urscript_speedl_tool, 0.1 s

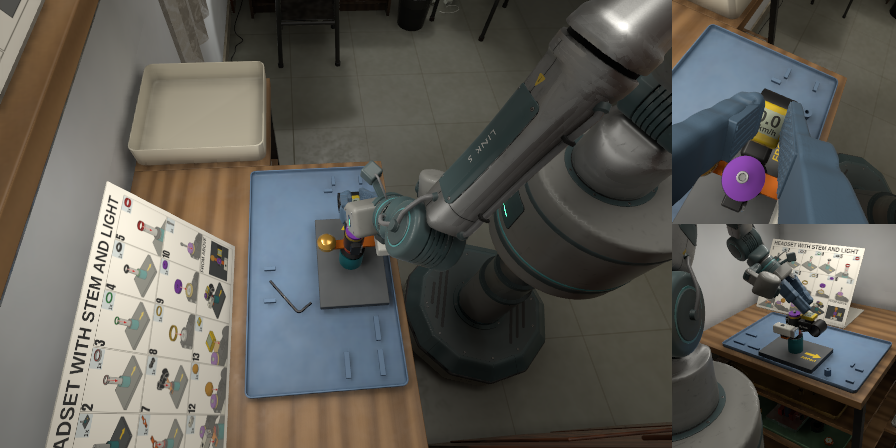R 66 615 391, -23 71 67, 96 7 27, 18. Camera 801, 3 88 48, 100 -3 0

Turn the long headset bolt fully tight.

speedl(in_tool([-0.012, -0.023, -0.033, 0.39, 0.62, -0.39]), a=5)
rq_move(205)
